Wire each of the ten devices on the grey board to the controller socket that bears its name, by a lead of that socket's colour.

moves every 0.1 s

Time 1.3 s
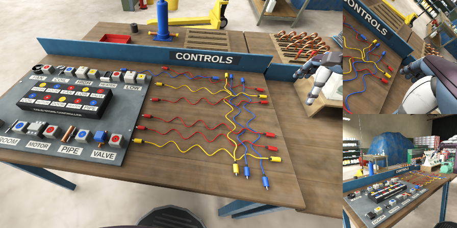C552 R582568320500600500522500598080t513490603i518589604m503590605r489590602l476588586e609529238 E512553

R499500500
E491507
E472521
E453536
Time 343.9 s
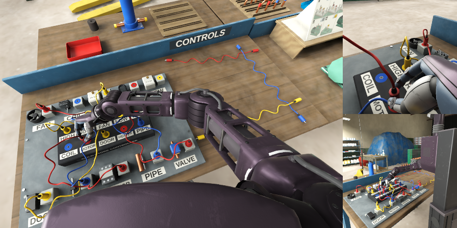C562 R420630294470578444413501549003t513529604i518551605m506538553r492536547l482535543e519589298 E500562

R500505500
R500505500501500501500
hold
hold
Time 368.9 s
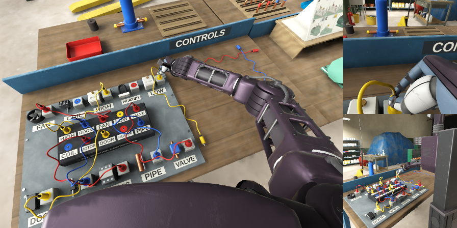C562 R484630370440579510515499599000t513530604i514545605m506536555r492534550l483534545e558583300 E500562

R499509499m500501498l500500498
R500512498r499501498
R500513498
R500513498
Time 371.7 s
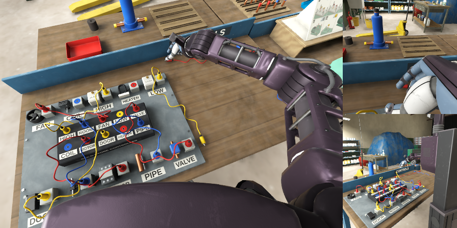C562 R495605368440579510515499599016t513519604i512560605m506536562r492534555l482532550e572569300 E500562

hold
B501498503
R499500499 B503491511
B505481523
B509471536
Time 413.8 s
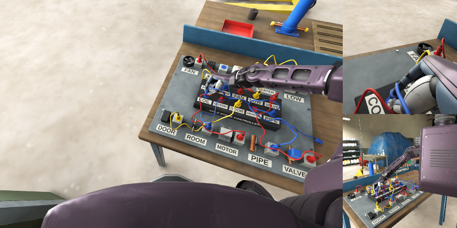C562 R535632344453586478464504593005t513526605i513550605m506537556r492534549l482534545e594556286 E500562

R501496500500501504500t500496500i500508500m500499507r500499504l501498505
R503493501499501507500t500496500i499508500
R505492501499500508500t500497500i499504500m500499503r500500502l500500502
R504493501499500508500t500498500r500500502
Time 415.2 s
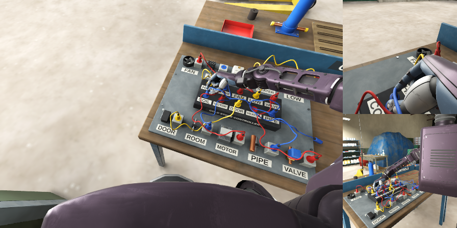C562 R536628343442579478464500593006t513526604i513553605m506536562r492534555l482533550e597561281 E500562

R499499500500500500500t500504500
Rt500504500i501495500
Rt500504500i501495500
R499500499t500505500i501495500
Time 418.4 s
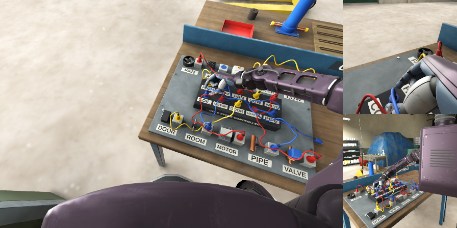C562 R536629343442578479464499593016t513519605i513560606m505537561r492534554l482533549e596562281 E500562

R505491501r500500502l500500501
R510483503l500500501
R515472502
R521464499501501501500
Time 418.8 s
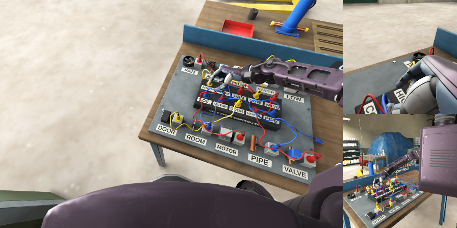C562 R541621344442578479464499593016t513519605i513560606m506537562r492534556l482533550e598558279 E500562

R531462490506504503500
R541467480510508505500
R551478471514513505500
R555489468515517503500
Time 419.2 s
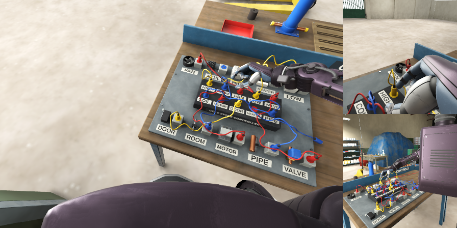C562 R559609337436577500478482596016t513519605i513560606m506537562r492534556l482533550e609554261 E500562

R550496471513518499500
R542498476510518496500
R536499479508517494500
R537500479506518490500
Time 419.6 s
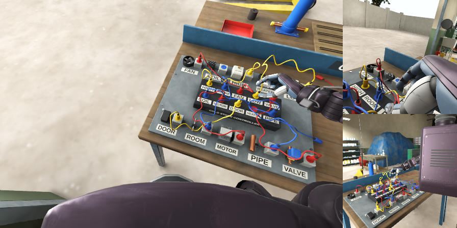C562 R577608327444579527501469595016t513519605i513560606m506537562r492534556l482533550e613550240 E500562

R539500478503520486500
R540500477501522484500
R541500475498522480500e495509456
R542500476494522476500e495499469
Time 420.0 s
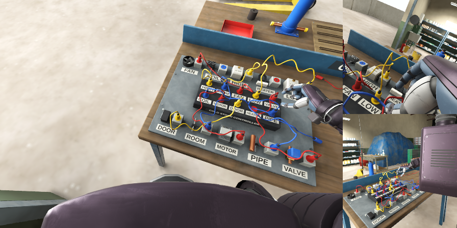C562 R595609318477589539522466591016t513519605i513560606m506537562r492534556l482533550e612551222 E500562

R545499477490521473500e496493481
R545500479486518473500e498493490
R547502479482516473500
R548507479480513473500
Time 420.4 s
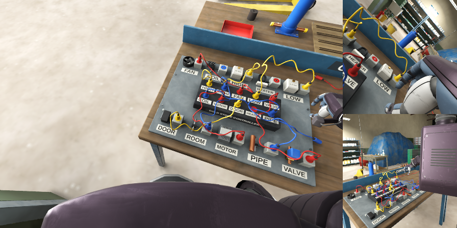C562 R616610307520596519534475591016t513519605i513560606m506537562r492534556l482533550e611548216 E500562

R548517479477511475500
R546527481476509477500
R538537485478506481500
R529544489481504485500
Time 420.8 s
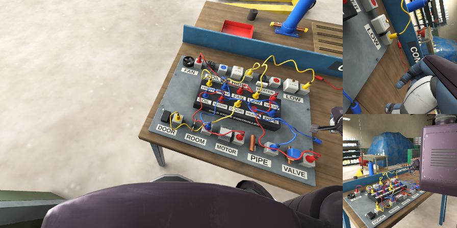C562 R635622298547587486540493592016t513519605i513560606m506537562r492534556l482533550e612547225 E500562

R517542494487502491500
R510535497492501494500
R504524498
R502514499
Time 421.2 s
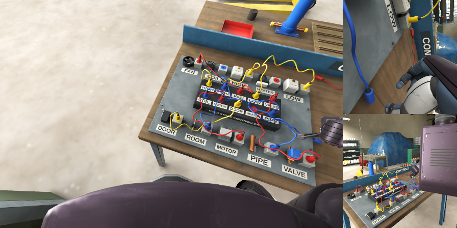C562 R639635296553581477541499591016t513519605i513560606m506537562r492534556l482533550e613551236 E500562

R500506499
hold
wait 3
R499500501
hold
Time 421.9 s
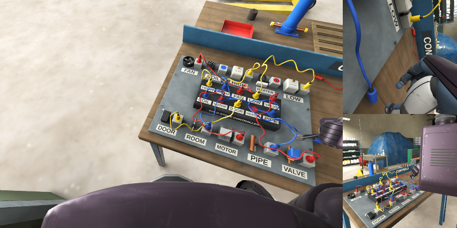C562 R639636296553582477541499591016t513519605i513560606m506537562r492534556l482533550e613551238 E500562

R499499501
R499499501
hold
hold
R500508499499500500500
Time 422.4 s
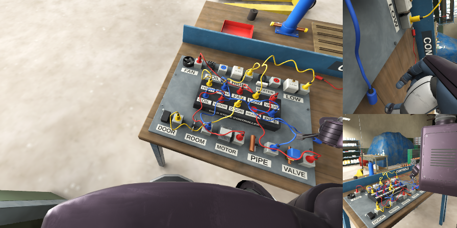C562 R639636296553582477541499591016t513519605i513560606m506537562r492534556l482533550e613551238 E500562

R501516498
R502521498
R502521498500499500500
R502519498
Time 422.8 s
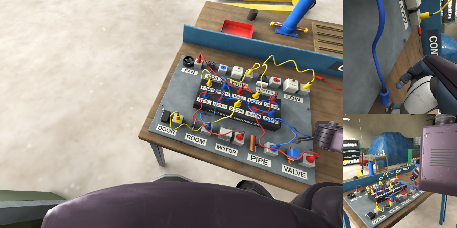C562 R640644295553581477540500592016t513519605i513560606m506537562r492534556l482533550e612554243 E500562

R501515498
R500508499
hold
hold
Rt500506500i500494500
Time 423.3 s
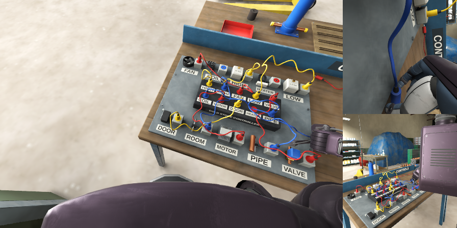C562 R641648295553582477540500592016t513519605i513560606m506537562r492534556l482533550e612556245 E500562

hold
Ri500494500
Rt500505500i500494500
Rt500504500i500494500
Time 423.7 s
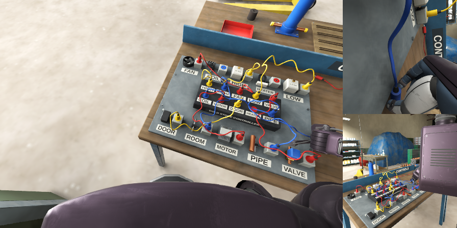C562 R641648295553582477540500592007t513525605i513553606m506537562r492534556l482533550e612556245 E500562

Rt500505500i501494500
Rt500503499i501495499
Rt501508497i502492497m500499499r500500498l500501498
Rt501512496i502487495m500500497l500500498
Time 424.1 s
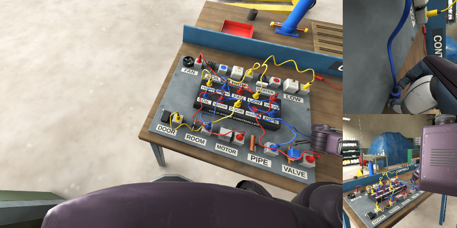C562 R641648295553582477540500592005t513526605i514551606m506537562r492534556l482533550e612556245 E500562

Rt501513496r500500497l501500498
R499498500t501513496i501487495m500500497l501500498
R499491501m500500497r500500498
R498483502r500500498l500500498
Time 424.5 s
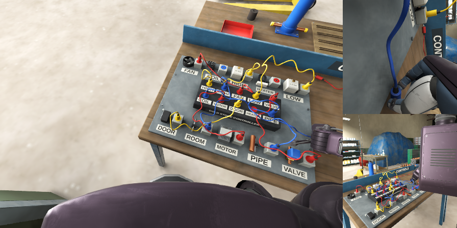C562 R641647295553582477540500592004t512527604i513550605m506537558r492534553l483533547e612555244 E500562

R495475504i502488496m500500497r500500498l500500498
R492472508
R492475509m500500498r499500498l500500498
R493482507t502513496m500500498r499500498
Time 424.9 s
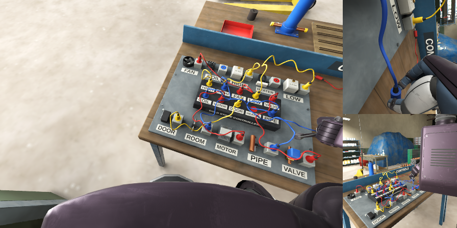C562 R639637298553582477540500592004t513527604i513550606m506537555r492534550l482533545e613552239 E500562

R495490505
hold
Rm500501499r500501499l500501499
hold
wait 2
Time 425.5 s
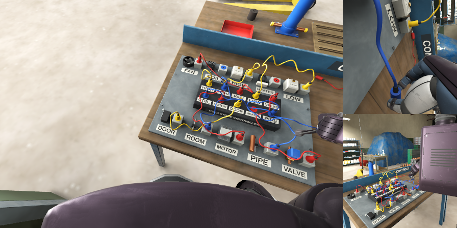C562 R638634299553582477540500592004t513527604i513550606m506538553r492534548l482534544e613551239 E500562

R496491501501500502500r500501499l500501499
R494482503503499504500
R491470505506499507500e499494475
R488462507508499509500e499495471
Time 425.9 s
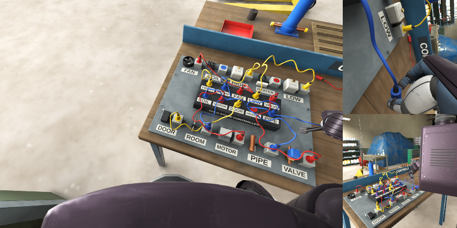C562 R636628300549585481539498592004t513527604i513550606m506538553r492535548l482535543e613549233 E500562

R486456508508499511500
R485455509509499512500
R481455511509499513500r500501499
R477456512509500514500
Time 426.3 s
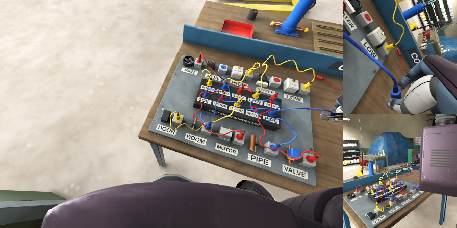C562 R629609304534594493539493592004t513527604i513550606m506538553r492535547l482535543e612547223 E500562

R469459515510502515500
R462466518510503516500
R454475522510504517500
R448483524510506518500
